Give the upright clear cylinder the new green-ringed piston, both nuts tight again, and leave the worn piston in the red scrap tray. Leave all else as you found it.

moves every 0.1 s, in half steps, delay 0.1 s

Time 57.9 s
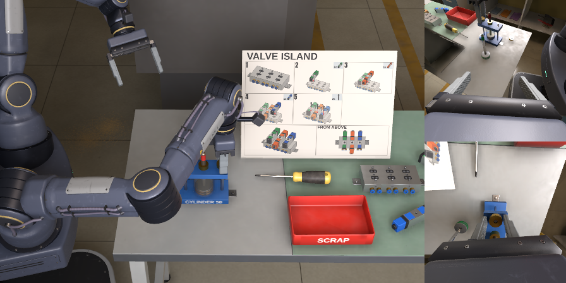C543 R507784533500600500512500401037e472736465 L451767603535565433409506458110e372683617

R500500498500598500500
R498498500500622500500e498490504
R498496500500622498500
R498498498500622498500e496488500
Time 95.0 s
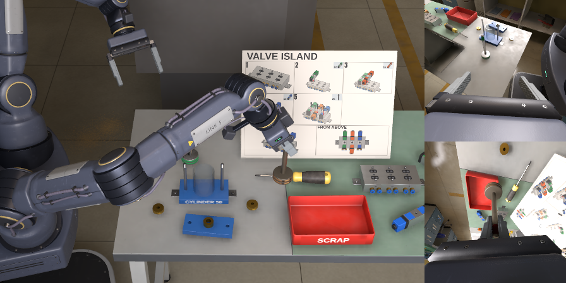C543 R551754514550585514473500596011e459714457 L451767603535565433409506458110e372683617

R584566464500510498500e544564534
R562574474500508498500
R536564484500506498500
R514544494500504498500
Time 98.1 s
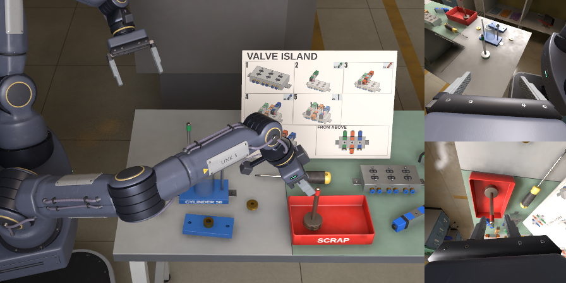C543 R556774509551585511478501597040e463722454 L451767603535565433409506459110e372683617

R400490568498482506500e482472494
R400494570496480506500e484474500
R398496574496480506500e488476506
R396496576498478506500
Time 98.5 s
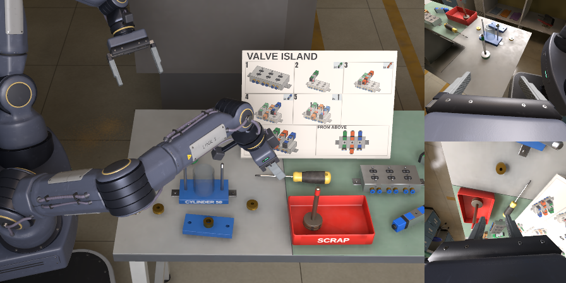C543 R539773521547587515467502595044e460718453 L451767603535565433409506459110e372683617

R400496572498478506500
R400496572498476506500
R400498572498476506500e500488522
R400498572498478506500e504492524
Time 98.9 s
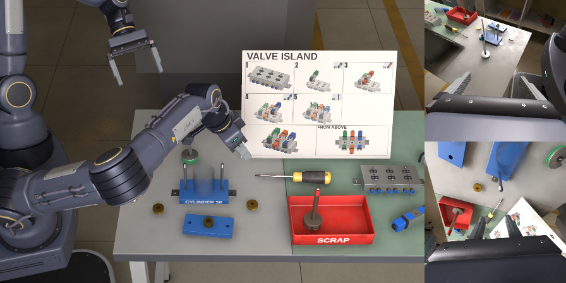C543 R515772538541589521451502587044e457712457 L451767603535565433409506459110e372683617

R398500574498478506500e506492530
R398498574500480504500e506490536
R406500568500482504500e506492540
R412498564500484504500e506494542
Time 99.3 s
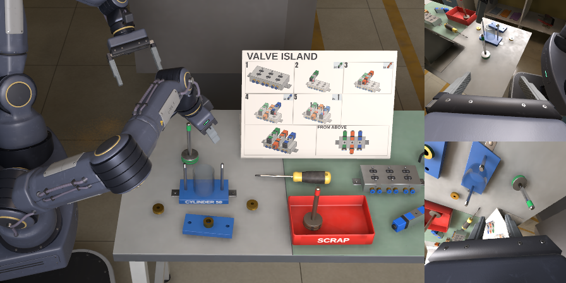C543 R497773552535590525440502580044e458710462 L451767603535565433409506459110e372683617

R432498548500490502500e506496536
R452498534500494502500
R476500516
R490500504
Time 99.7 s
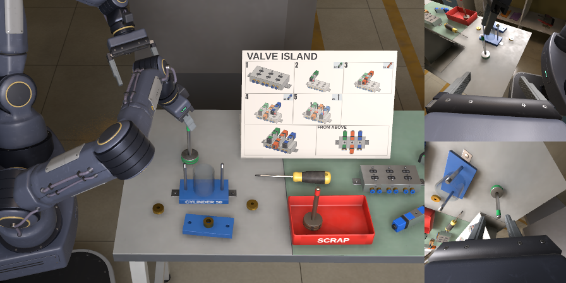C543 R483772563531591527434501575044e459709469 L451767603535565433409506459110e372683617

hold
hold
hold
hold
R506520506
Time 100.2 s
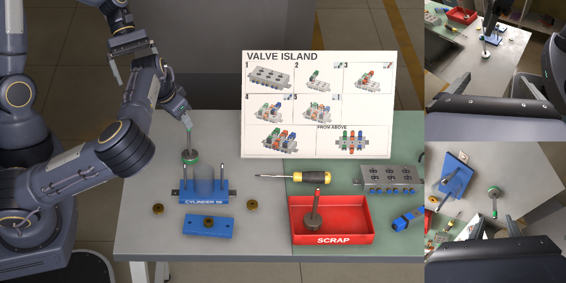C543 R482773563531591527433500574044e459709470 L451767603535565433409506458110e372683617

R514542512
R520562518
R522562518
R516552514e522534518
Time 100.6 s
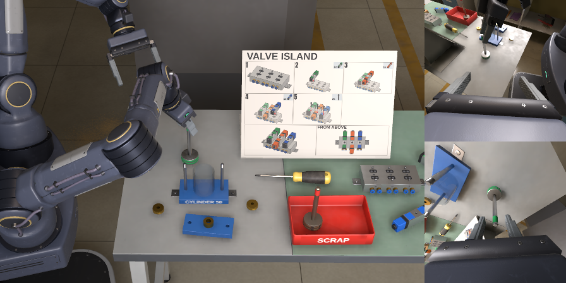C543 R486784567531591527433500574044e463714474 L451767603535565433409506458110e372683617

R508530508
R502512502
R500502500
hold
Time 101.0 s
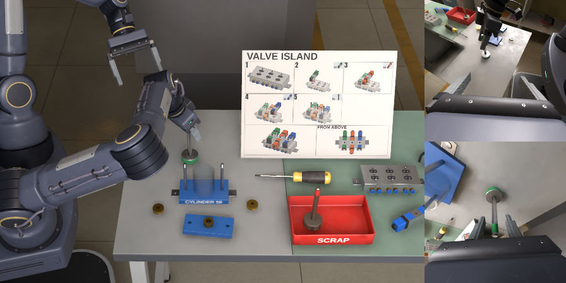C543 R487788568531591527433500574044e465717476 L451767603535565433409506458110e371683617

hold
R498498498500500500460
R498498498500500500460
R500498498500500500460
hold
R498500498500500500461
hold
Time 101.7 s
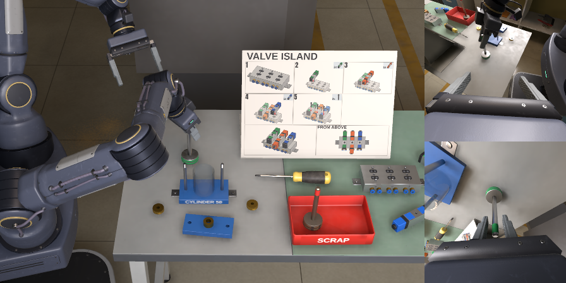C543 R487788568531591527433500574024e465717476 L451767603535565433409506458110e372683617

hold
hold
R498498498
R498488498
R500472498
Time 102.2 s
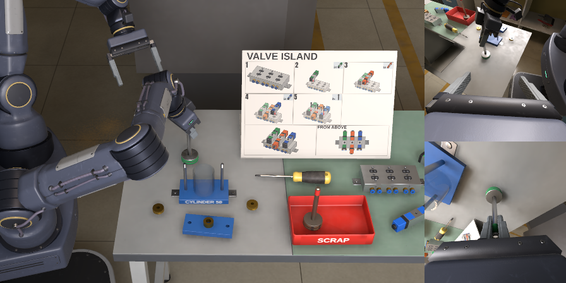C543 R487788568531591527433500574011e465717476 L451767603535565433409506458110e372683617

R502444494502502498500
R504422484502508498500
R510408462500512500500e472464468
R518410440500516500500e468466452
